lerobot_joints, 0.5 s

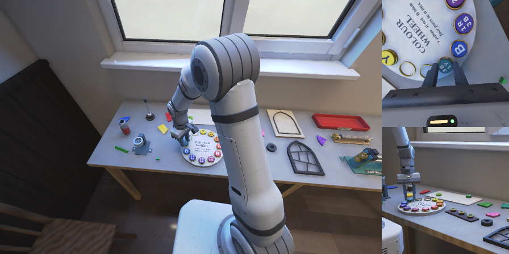R joints -35 32 114 -5 41 159, 440 253 799, -6 -12 -99, -87 49 -1, 31. Torso joints 414. Camera 0 161 1442, 64 9 -76, 14 -99 0
{"j1.pos": -35.4, "j2.pos": 31.7, "j3.pos": 114.1, "j4.pos": -5.4, "j5.pos": 40.9, "j6.pos": 159.2, "grip.pos": 28, "t1.pos": 414.3}

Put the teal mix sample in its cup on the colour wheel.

{"j1.pos": -35.4, "j2.pos": 32.1, "j3.pos": 114.2, "j4.pos": -5.4, "j5.pos": 40.5, "j6.pos": 159.2, "grip.pos": 37, "t1.pos": 414.2}
